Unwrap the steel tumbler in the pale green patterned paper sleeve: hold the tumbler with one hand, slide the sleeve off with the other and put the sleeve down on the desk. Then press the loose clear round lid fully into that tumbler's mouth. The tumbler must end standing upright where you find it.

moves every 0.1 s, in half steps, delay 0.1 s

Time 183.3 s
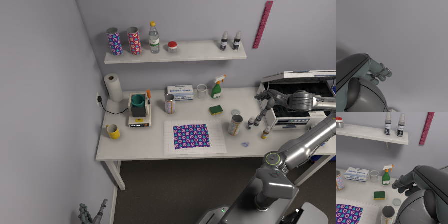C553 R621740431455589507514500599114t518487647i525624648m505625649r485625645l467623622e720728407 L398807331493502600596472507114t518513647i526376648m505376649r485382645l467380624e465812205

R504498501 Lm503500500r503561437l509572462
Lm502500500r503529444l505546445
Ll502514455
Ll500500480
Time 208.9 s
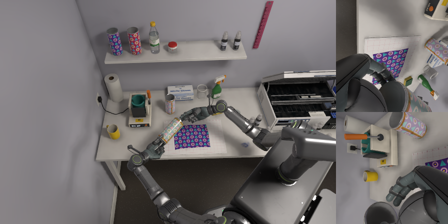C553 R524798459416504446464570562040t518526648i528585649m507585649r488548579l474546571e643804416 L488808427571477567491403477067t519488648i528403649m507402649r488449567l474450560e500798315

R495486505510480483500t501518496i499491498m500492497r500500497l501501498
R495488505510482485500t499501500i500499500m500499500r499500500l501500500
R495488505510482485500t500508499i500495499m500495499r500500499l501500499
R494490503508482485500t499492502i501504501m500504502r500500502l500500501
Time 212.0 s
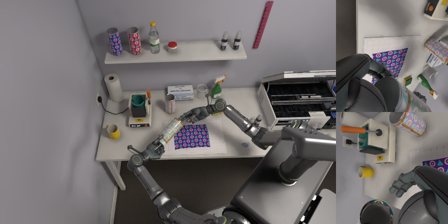C553 R524800456417506444464571561091t518501648i528610649m508610649r488548579l474546571e642804416 L488808427571476567490403476067t518488648i528404649m507402649r488449567l474450560e500798315

R516524474485530522500
R514522474485530522500
R514522474483528524500
R510520473483528524500
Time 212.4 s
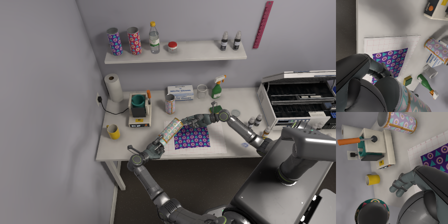C553 R526804453409490460466572560094t518500648i528612649m508611649r488548579l474546571e647811401 L488808427571476567490403476067t518488648i528404649m507402649r488449567l474450560e500798315

R502520472485530522500
R478508471487526518500
R443492472490518513500
R419480475495510507500
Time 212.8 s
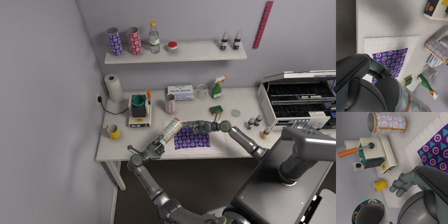C553 R526807450406475478466573559094t518500648i528612649m508611649r488548579l474546571e646815385 L488808427571476567490403476067t518488648i528404649m507402649r488449567l474450560e500798315

R412474480
R427476484
R449480487
R471488490
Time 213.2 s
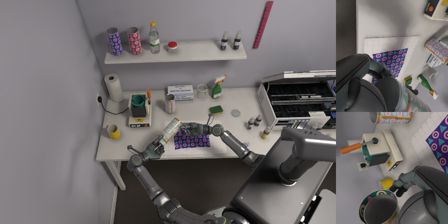C553 R512803446406471482466573559094t518500648i528612649m508611649r488548579l474546571e632816380 L488808427570476567490403476067t518488648i528404649m507402649r488449567l474450560e500798315

hold
R496496497
hold
hold
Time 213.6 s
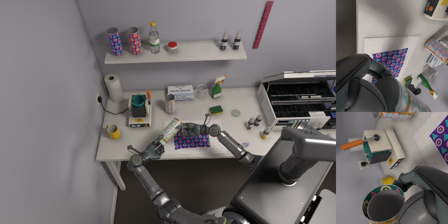C553 R509802445406471483466573559094t518500648i528612649m508611649r488548579l474546571e628816379 L488808427571476567490403476067t518488648i528404649m507402649r488449567l474450560e500798315

hold
Rt500503500i500498500m500498500
Rt500506500i500495500m500495500
Rt500506500i500495500
Rt500506500i500495500m500495500
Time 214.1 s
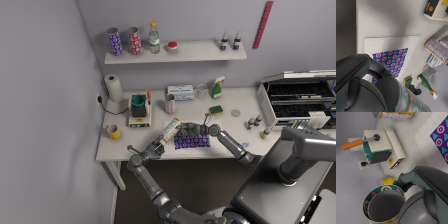C553 R509802446406471482466573559087t518504648i528608649m508608649r488548579l474546571e628816379 L488808427570476567490403476067t518488648i528404649m507402649r488449567l474450560e500798315

Rt500506500i500495500m500495500
Rt500506500i500495500m500495500
Rt500501500i500495500m500495500
Ri500495500m500495500
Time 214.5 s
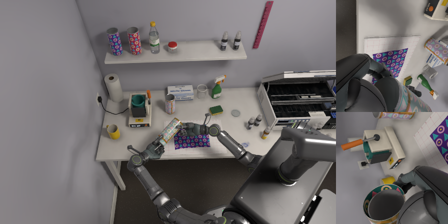C553 R509802446406471482466573559076t518509648i528602649m507602649r488548579l474546571e628816379 L488808427570477567490403476067t518488648i528403649m507402649r488449567l474450560e500798315

Ri500495500m500495500
Ri500495500m500499500
Ri500495500
Rt500509500i500498500m500497499r500500499l500500499
Rt501522499i499492499m500490498r500500497l500500497
Rt502535496i499486499m500485497r500500496l501500497
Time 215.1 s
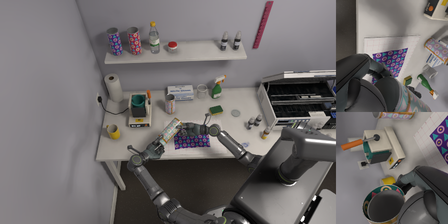C553 R509802446406471482466573559073t518507648i528597649m507599649r488548579l474546571e628816379 L488808427570476567490403476067t518488648i528404649m507402649r488449567l474450560e500798315

Rt502536495i499483498m500483497l501501497
Rt502536494i499482497m500482496r500500497l501501497
Rr500500497l501501497 Lt502451487i497526495m500525494
Rt502536494m499482496r500500497l501501497
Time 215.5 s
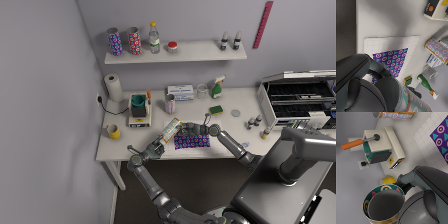C553 R509802446406471482466573559069t518510648i529597649m508598649r488548575l475547567e628816379 L488808427570476567490403476067t518488648i528403649m507402649r488449567l474450560e500798315

Ri498482498r500501497l500501497
Rr500501497
Rr500501497l500500497
hold
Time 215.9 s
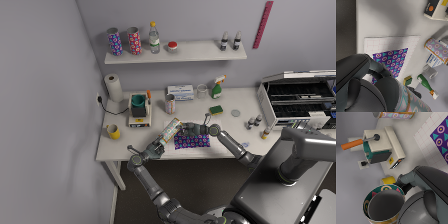C553 R509802446406471482466573559069t518510648i528597649m507598649r488548571l474549563e628816379 L488808427570476567490403476067t518488648i528403649m508402649r488449567l474450560e500798315

Rr500501497l500501498 Lt502462493i498520497m500519496
Lt500487499i499507499m500507499
Lt500501500i500499500m500500501
Rr499502499 Lm500499500
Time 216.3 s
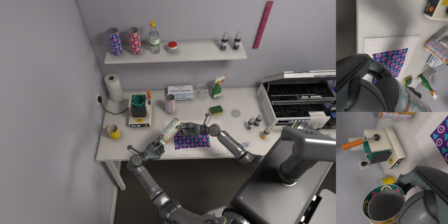C553 R509802446406471482466573559069t518510648i528597649m507598649r488549567l474549561e628816379 L488808427570476567490403476068t518488648i528403649m507401649r488449567l474450560e500798315

Lt500501500
Li499500500m500500499
Lt500502500i500498500m500498500
Lt500506500i500494500m500494500r500501502l501502502
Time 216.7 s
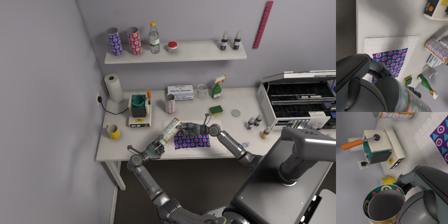C553 R509802446406471482466573559069t518511648i528597649m507598649r488551567l474550561e628816379 L488808427570476567490403476073t518490648i528400649m507399649r488449567l474450560e500798315

Lt500504500i500493500m500493500r501504504l500501504
Lt500501500i500494500r500502507l501502507
L501498496i500499500m500499500l501502506
L495500491t500498500i500502500m500501500r500500504l500500504
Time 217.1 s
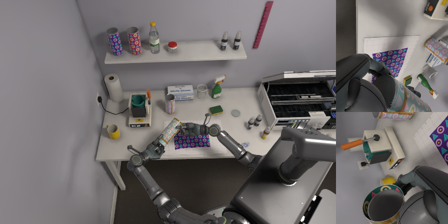C553 R509802446406471482467573559069t517511648i528597649m507598649r488551567l474550561e628816379 L488807427570476567490403476084t518494648i528393649m507392649r488452572l474452566e500798315

L490502486i500504500r500500504l500500502
L484504482l500500502
L483504479m500501500r500500503
L486502484r500500502
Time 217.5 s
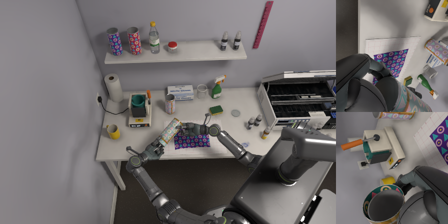C553 R509802446406471482467573559069t517511648i528597649m507598649r488551567l474550561e628816379 L486808425570476567490403476081t518493648i528396649m507393649r488452577l474453569e499798313

Rt505536494 Li500502500l501501501
Lm500501500
Li500501500
L502498498m500502500
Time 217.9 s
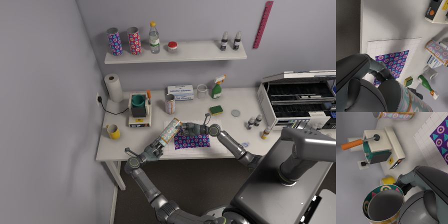C553 R509802446406471482467573559069t518511648i528597649m507598649r488551567l474550561e628816379 L484809423570476567490403476080t518493648i528397649m507393649r488452579l475454571e498798312

Lm500502500
Lt499497500i500503500m500503500
Lt499496500i500505500m500505500
Lt500496500i500505500m500505500
Lt500496500i501500500m500500499
Lt500496500i500498500m500499500
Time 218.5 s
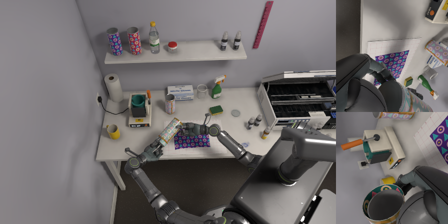C553 R509802446406471482466573559069t519511648i528597649m507598649r488551567l474550561e628816379 L484809424570476567490403476072t518489648i528401649m507398649r488452579l475454571e498798312

Lt500496500i500498500
Lt500496500
Lt500496500
Lt500496500
Lt500498500i500502500m500502500
Lt501484498i499510500m500510499r500500498l500499498
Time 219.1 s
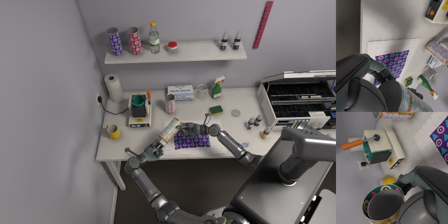C553 R509802446406471482467573559069t518511648i528597649m507598649r488551567l474550561e628816379 L484809424570476567490403476069t518484648i528398649m507396649r488452579l475454571e498798312

Lt502467493i499518499m500518497r500500496l500500497
Lt504455487i498523497m499523495l501500497
Lr500500496l501499497
Lt504454486i498525496m499526494r500500497l501499497
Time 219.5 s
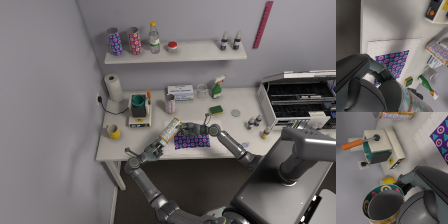C553 R509802446406471482467573559069t519511648i528597649m507598649r488551567l474550561e628816379 L484809423570476567490403476063t518481648i529402649m507398649r488452575l475454568e498798312

Rt502536494m500483497 Lm500526494r500500497l501499497
Lr500499497l500500497
Lr500499497
Lt504454485r500499497l500500497
hold
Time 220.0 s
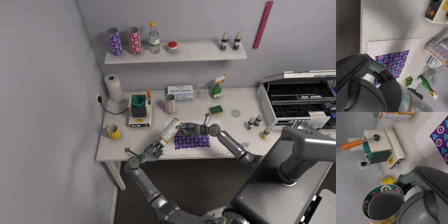C553 R509802446406471482467573559069t518511648i528597649m507598649r488551567l474550561e628816379 L484809423570476567490404476062t518480648i529402649m507399649r489452570l475452563e498798312

R502496498t501532495i498483498m500484497 Lr499499497l500499498
R513492510t501527497i499486499m500487498
R527488522t501523498i499488499m500489499
R543484538t501520498i499489499m501490499 Lr500498499l500499499
R555480552t501518499i499490499m501491499
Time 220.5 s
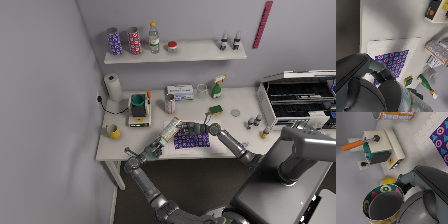C553 R510801447406471482466574559070t518511648i528598649m507598649r488551567l474550561e630816381 L484809423570476567490404476062t518480648i529402649m507399649r488451567l474451561e498798312

R566476562t501517499
R573474569t501516499i499491499m500491499
R577472571t501516499m500492499
R579472573t502515499
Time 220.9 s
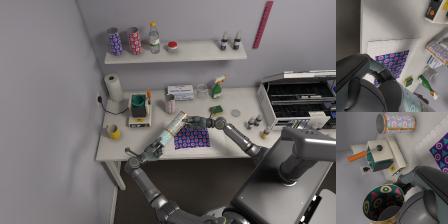C553 R521798457406471482467574559070t517510648i528597649m508598649r488551567l474550561e641814393 L484809424570476567490403476062t518480648i529402649m507399649r488449567l474451560e498798312

R579472573i499492499
R579474573
R577480575505502495500
R570492576512504485500t501514499m500493499
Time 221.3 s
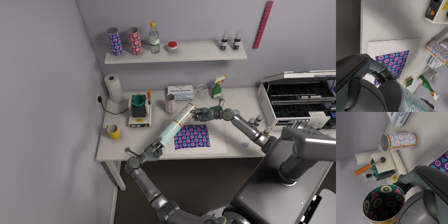C553 R534794471406471482466574559070t518510648i528597649m508598649r488551567l474550561e656808407 L484809424571476567490403476062t518480648i529402649m507399649r488449567l474451560e498798312

R553506568519506476500
R535518557524506469500i499493500
R524526548527508465500
R520530545527508461500
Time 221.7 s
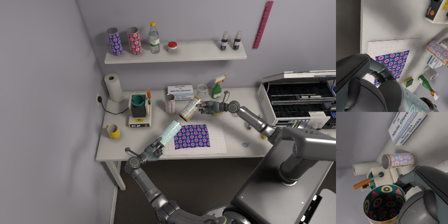C553 R544795483403484482476571566071t518509648i528597649m508598649r488551567l474550561e665800417 L485809424571477567490403476062t518480648i529402649m507399649r488449567l474451560e498798312

R520530543527510461500
R518530543527510461500
R518530543527510463500
R516530543527508463500
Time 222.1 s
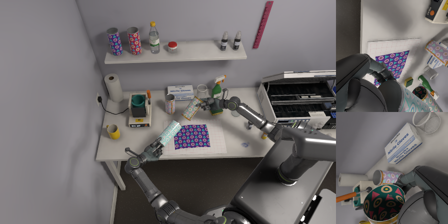C553 R547802492401509486495562578071t518509648i528597649m508598649r488551567l474550561e665798421 L484809424571477567490403476062t518480648i529402649m507399649r488449567l474451560e498798312

R516532543527508463500
R517532541527508461500
R517532541527508461500
R517530541529508462500
